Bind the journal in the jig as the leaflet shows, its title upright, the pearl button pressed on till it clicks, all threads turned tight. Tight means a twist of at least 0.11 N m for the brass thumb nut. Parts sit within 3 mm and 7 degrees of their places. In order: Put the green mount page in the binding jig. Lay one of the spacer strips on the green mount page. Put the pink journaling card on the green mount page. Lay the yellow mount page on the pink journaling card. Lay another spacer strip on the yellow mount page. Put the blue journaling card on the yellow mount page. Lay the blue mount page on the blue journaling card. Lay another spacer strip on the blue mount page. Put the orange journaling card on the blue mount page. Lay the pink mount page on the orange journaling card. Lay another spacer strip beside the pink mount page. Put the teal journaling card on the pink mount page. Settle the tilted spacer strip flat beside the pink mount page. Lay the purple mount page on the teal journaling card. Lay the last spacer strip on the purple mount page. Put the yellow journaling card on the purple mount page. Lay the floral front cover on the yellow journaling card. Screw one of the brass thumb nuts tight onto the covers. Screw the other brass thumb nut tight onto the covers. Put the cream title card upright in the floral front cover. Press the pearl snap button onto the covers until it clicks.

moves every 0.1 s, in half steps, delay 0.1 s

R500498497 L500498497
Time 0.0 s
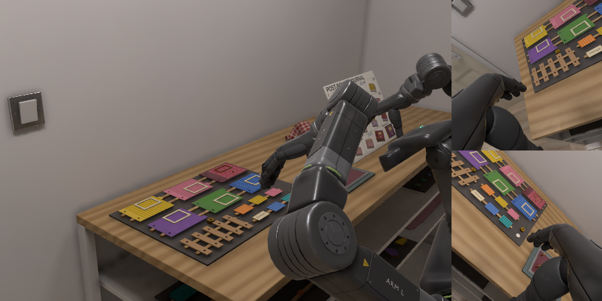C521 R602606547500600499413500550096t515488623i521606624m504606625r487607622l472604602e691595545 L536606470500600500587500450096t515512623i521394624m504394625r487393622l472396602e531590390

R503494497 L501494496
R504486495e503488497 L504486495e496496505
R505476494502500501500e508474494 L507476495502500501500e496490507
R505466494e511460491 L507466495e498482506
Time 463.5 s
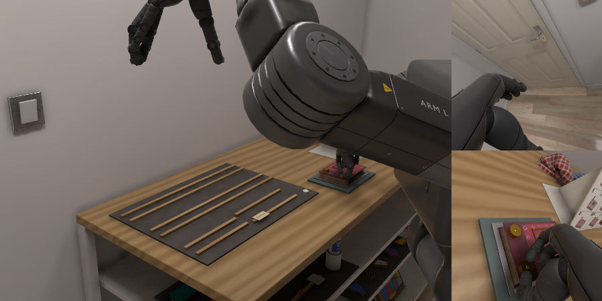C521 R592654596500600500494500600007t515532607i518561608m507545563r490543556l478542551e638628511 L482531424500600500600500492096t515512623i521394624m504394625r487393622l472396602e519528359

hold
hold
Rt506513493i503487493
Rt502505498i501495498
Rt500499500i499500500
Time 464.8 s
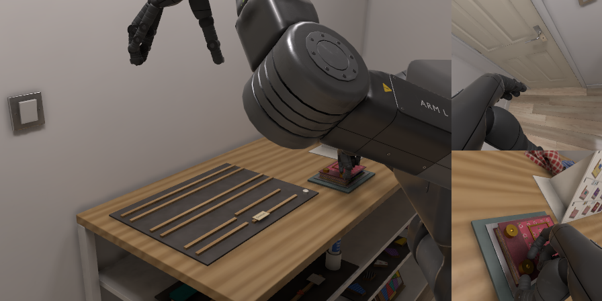C521 R592655596500600500501500600014t516526606i517568608m507543570r490540561l478540555e637629511 L482531424500600500600500492096t515512623i521394624m504394625r487393622l472396602e519528358

Rt501500500m500501504r500501504
Rl500499503
Rr500500502
Rr500500502l500500501
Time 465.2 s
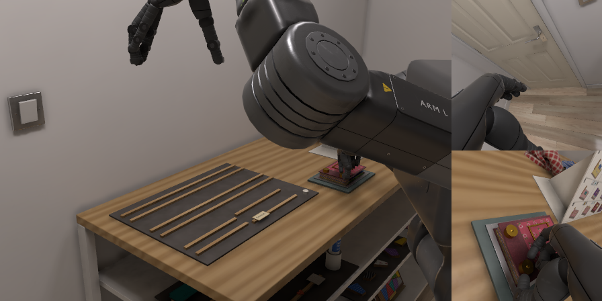C521 R592655596500600500501500600015t517526606i517568608m507544574r490541565l478539559e637629511 L482531424500600500600500492096t515512623i521394624m504394625r487393622l472396602e519528359

R498494499t500498500i500501499
R498482499r500500501
R493468496500498500500
R471458488500492500500i500501500
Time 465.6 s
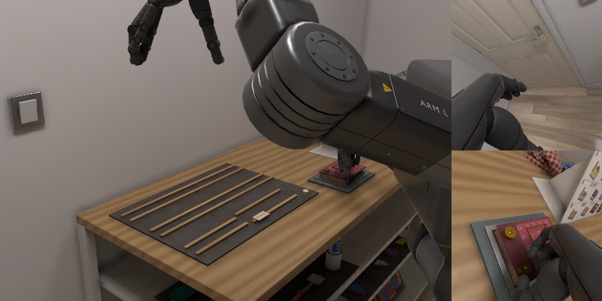C521 R592652596500600500501500600017t517525606i517569607m507544574r490541566l478539559e637629512 L482531424500600500600500492096t515512623i521394624m504394625r487393622l472396602e519528359

R442456478500484500500
R417468470500476500500
R403484463500470500500
R401494456498468499500
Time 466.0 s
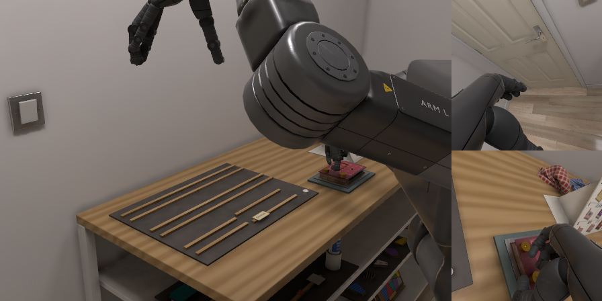C521 R574646589500600500482500598018t517524606i517570607m507544574r490540566l478539559e633629517 L482531424500600500600500492096t515512623i521394624m504394625r487393622l472396602e519528358

R400496450500468500500
R404496443500468500500e476504516
R407498437500468500500e476504516
R410498432500468500500
